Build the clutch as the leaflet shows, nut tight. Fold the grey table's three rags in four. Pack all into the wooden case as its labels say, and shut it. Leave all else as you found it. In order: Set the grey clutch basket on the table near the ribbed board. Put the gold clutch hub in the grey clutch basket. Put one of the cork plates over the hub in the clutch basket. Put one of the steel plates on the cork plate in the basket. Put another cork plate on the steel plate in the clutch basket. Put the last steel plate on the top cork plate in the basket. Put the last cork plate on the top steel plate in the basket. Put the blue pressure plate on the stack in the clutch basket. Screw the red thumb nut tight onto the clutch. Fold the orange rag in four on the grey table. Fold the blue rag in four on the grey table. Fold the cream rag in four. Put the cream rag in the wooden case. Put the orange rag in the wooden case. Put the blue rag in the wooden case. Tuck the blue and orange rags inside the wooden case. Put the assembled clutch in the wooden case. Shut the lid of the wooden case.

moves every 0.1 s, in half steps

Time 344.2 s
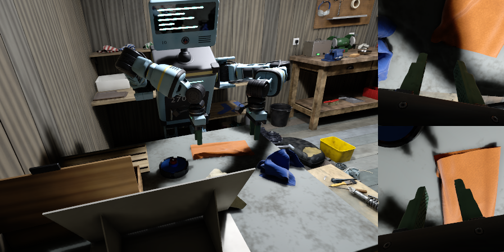C524 R502616467500600500481500598038e436532491 L566615470499600500489500599039e609561532

R506456535500488500500 L527450542
R506454535502488501500 L527452542
R506454535502486501500 L527452542
R507458533500488500500 L526454539
R503474520500492500500 L517472523
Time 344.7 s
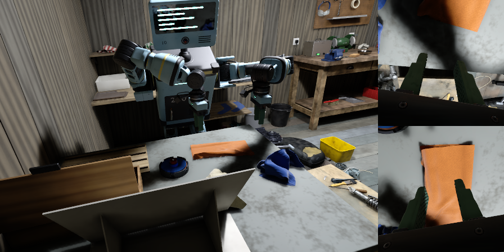C524 R504605476500600500470500595038e434524495 L573603481499600499489500599039e617556543

L505490507
R501500498
hold
R502500501500498500500 L502500501
R508502502500488500500 L511498508501506498500
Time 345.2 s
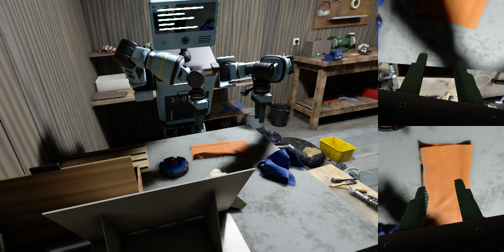C524 R504604476500600500468500595038e434524495 L573602482500600500489500599039e618556543

R517504502500476500500 L519494515501512498500
R521506503500470500500 L522492519500514500500
R523506504500470500500 L522492519500516500500
R521506503500470500500 L522492519500516500500e515496527
R521506503500470500500 L522492519500514500500e513494526
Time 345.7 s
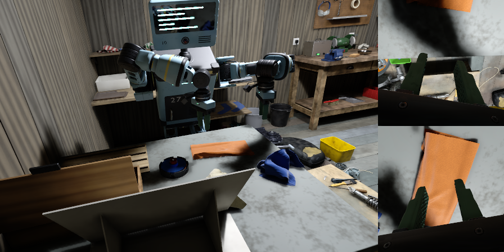C524 R509606476500600500446500584038e438527494 L578601486500600500502500600039e621556549

R522506505500470500500 L523492520500514500500
R523506504500470500500 L523494520500514500500
R521506503500468500500 L523492517500514500500
R521506503500468500500 L523492517500514500500
R521506503500470500500 L522492519500516500500
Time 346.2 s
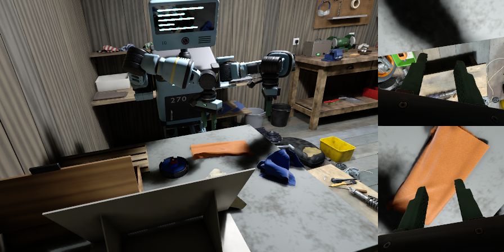C524 R516607477500600501422500563038e443532492 L585599492500600500516500599039e625556555

R521508503500470500500 L522492519500516500500
R520510504498470499500 L521494516500514500500
R517512502498472499500 L517496514501514498500
R517516502500472500500 L516496513501516498500
R517516502500470500500e519512499 L516496513500516500500
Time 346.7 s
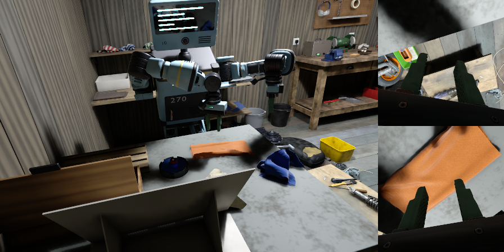C524 R521611478500600500408500539038e447536491 L590597496501600500530500595039e627557561

R518516505500470500500 L516496513500516500500
R516516504500470500500 L516496513500516500500
R516516504500472500500 L516496513502514501500
R517514502500472500500 L516496513502514501500
R517516502500470500500 L517496511500516500500
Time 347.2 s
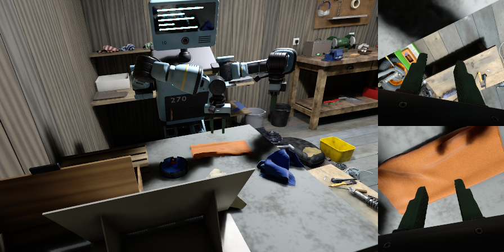C524 R525615479500600500401500513038e451540491 L594596500500600500544499590039e629558565

R516516504500470500500 L517496511500516500500
R516516504500470500500 L516496513500516500500
R515514501498474499500 L516496513500514500500
R509508500498484499500 L511498508500508500500
R504502502500494500500
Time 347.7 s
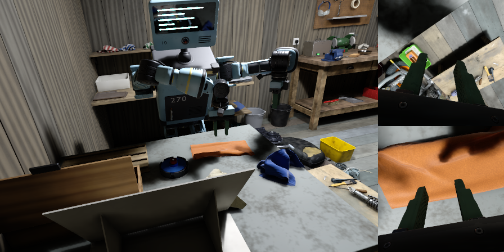C524 R528618480500600500400500491038e455544491 L598595502500600500554500584039e630559569

hold
hold
R498530504500500500504
R497558505
R497570505
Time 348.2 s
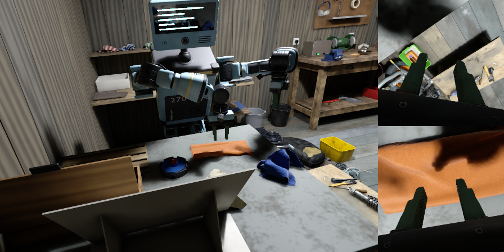C524 R528626480500600500400500491042e455547490 L598595502500600500554500584039e630559569

R497564505
R500548504
R499530502
R500520500501500498500
R500520500
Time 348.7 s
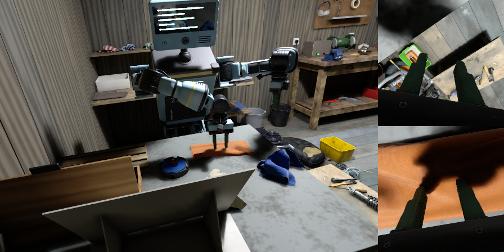C524 R528636481500600500400500491042e457553489 L598595502500600500554500584039e630559569

hold
R500504500
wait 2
R500502500
R500504500
R500506500
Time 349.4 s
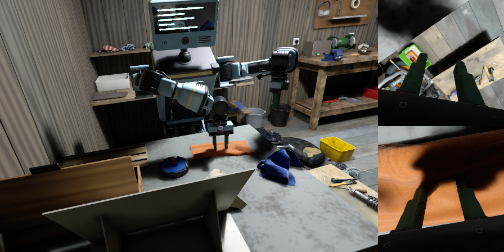C524 R528638481500600500400500491042e457554489 L598595502500600500554500584039e630559569

R500508500
R500508500
R500510500
R500508500500500500493
hold
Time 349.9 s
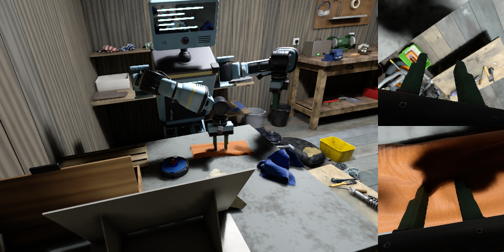C524 R528638481500600500400500491036e457554489 L598595502500600500554500584039e630559569

hold
hold
R500508500500498500493
hold
hold
R500506500
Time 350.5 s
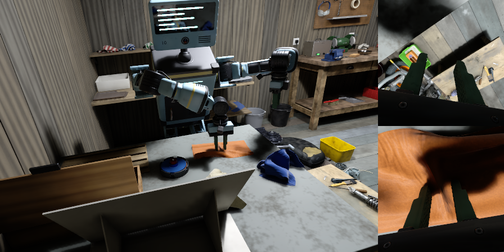C524 R528638481500600500400500490029e457554489 L598595502500600500554500584039e630559569

R500506500500500500494
R500508500
hold
hold
R500506500500500500494
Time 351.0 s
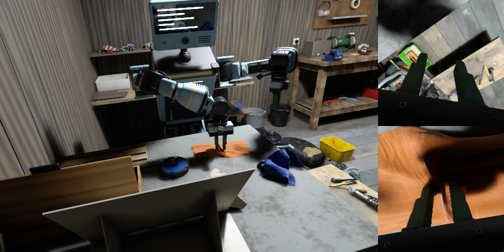C524 R528638481500600500400500490023e457554489 L598595502500600500554500584039e630559569

hold
R500508500
hold
R500508500502500501493
hold
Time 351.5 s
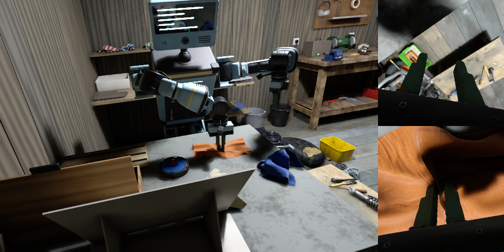C524 R528638481500600500400500490012e457554489 L598595502500600500554500584039e630559569

R500506500500500500500
hold
R500508500500500500496
hold
hold
hold
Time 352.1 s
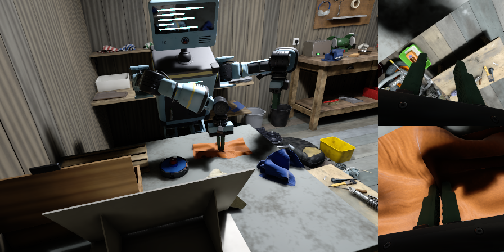C524 R528638481500600500400500490005e457554489 L598595502500600500554500584039e630559569

R499508502500500500495
hold
hold
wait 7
R500490500
R497480501
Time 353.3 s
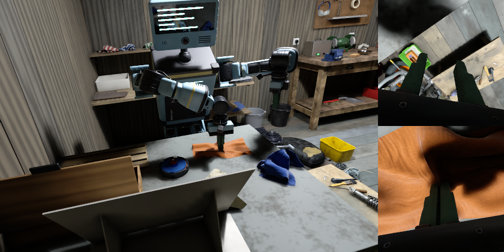C524 R528637481500600500400500490002e457554489 L598595502500600500554500584039e630559569

R498472499
R500470500
R500466500
R499468502502500501500
R500468500
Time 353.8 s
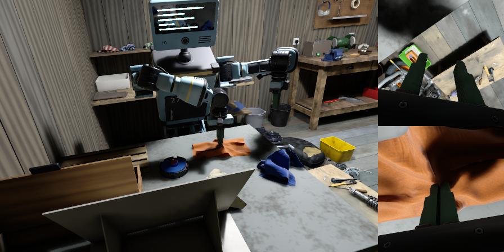C524 R528628481500600500400500490002e455550489 L598595502500600500554500584039e630559569

R500472500
R500482500
hold
hold
hold
hold
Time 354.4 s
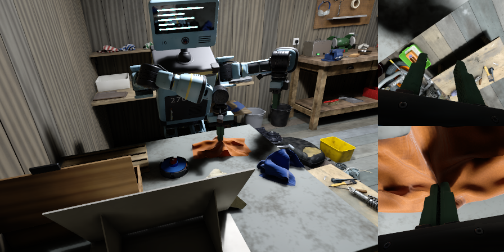C524 R528625481500600501400500490002e455548489 L598595502500600500554500584039e630559569

R500512500
R502524501
R502530501
R500528500
R500528500
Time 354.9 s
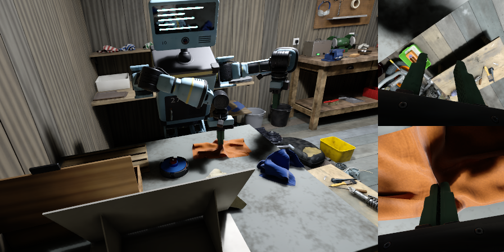C524 R528631481500600501400500490002e456551489 L598595502500600500554500584039e630559569

R500528500
R500528500
R500526500498500499500
R500516500
hold
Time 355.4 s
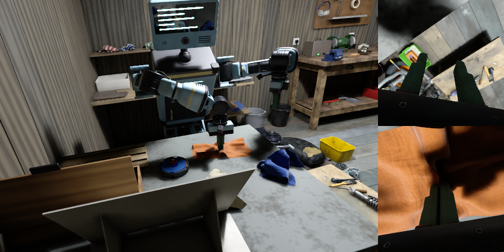C524 R528637481500600500400500490002e457554488 L598595502500600500554500584039e630559569

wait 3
R500502500
R500502500500500500510
R500502500500500500507
hold
hold
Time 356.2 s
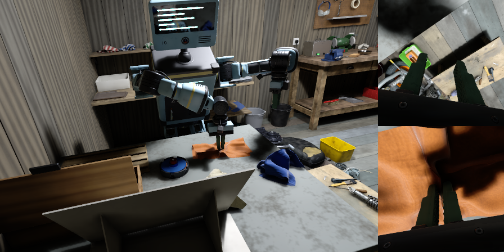C524 R528638481500600500400500490008e457554488 L598595502500600500554500584039e630559569

R500500500500500500510
hold
hold
R500502500
hold
